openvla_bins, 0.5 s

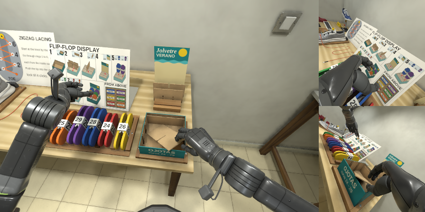R 81 133 552, -34 22 91, -48 -88 3, 17, tips 15 31 125, 23 63 125, 6 63 126, -10 40 66, -21 39 60. L -294 -63 595, 43 -14 89, 85 40 -35, 47, tips 15 -16 124, 24 -78 125, 6 -78 125, -10 -40 66, -22 -39 60. Base. Head 0 48. Camera 1463, 0 -67 -74

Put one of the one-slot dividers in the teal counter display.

119 130 145 128 128 128 13 128 133 128 128 125 128 128 123 128 128 128 128 128 128 128 128 128 128 128 128 128 126 128 128 128 128 128 128 128 128 128 128 128 128 128 128 128 128 128 128 128 128
